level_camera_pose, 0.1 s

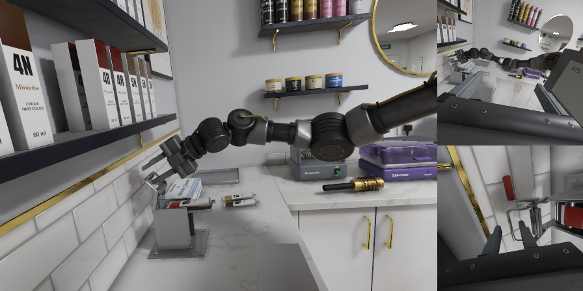R -207 187 605, -89 46 5, 46 89 -3, 36. L 180 -32 44, 16 7 98, 99 -3 -16, 110. Camera 414, -2 20 98, 100 9 0
R448547401411546505546589497036 L545492261516507598599497484110

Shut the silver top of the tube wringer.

R446548402411545506545589498006
